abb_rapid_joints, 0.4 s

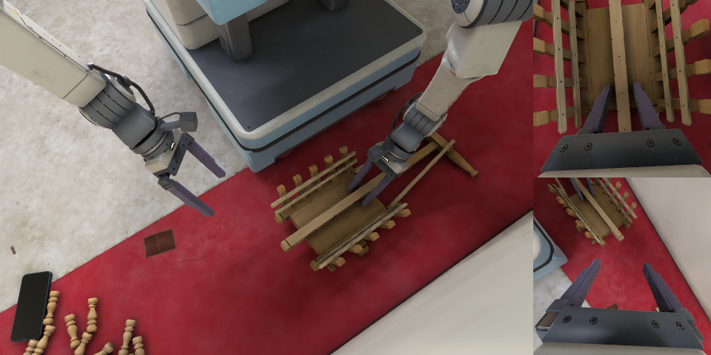R joints 78 67 128 96 30 -51, 446 -392 289, 45 27 -85, 75 -63 20, 80. L joints -28 106 83 131 39 -12, 545 -87 68, 3 -56 -83, -100 -6 0, 40. Torso joints 287. Camera 758 -392 875, -42 15 -89, 52 85 -10
T_ROB_R: MoveAbsJ [78.0,66.7,127.7,95.8,29.9,-50.8], vmax, fine, tool0;
T_ROB_R: g_MoveTo 80.0;
T_ROB_L: MoveAbsJ [-27.9,106.3,83.1,131.2,39.4,-12.3], vmax, fine, tool0;
T_ROB_L: g_MoveTo 40.3;
Set_torso [287.4];

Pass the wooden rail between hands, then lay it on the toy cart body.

T_ROB_L: MoveAbsJ [-26.1,100.0,92.9,132.8,41.4,-16.7], vmax, fine, tool0;
T_ROB_L: g_MoveTo 80.0;
